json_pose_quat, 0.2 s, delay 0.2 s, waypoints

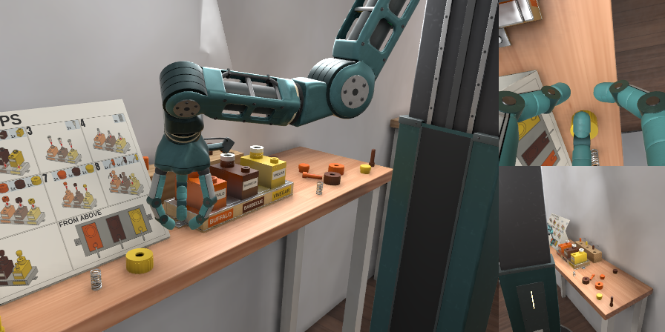R 448 -147 67, 1 0 -100, 44 90 0, 28, tips 0 -22 153, 20 11 152, -19 11 152. Base. Camera 777 513 397, -55 -78 -30, -82 57 4
{"arm": {"position": [0.448, -0.147, 0.067], "rotation": [0.006, 0.225, 0.974, 0.001], "gripper": 0.028, "thumb": [0.000, -0.022, 0.153], "index": [0.020, 0.011, 0.152], "middle": [-0.019, 0.011, 0.152]}, "base": [0.000, 0.000, 0.000]}

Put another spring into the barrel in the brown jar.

{"arm": {"position": [0.452, -0.148, 0.066], "rotation": [0.003, 0.225, 0.974, 0.000], "gripper": 0.027, "index": [0.019, 0.011, 0.152]}, "base": [0.102, 0.000, 0.000]}
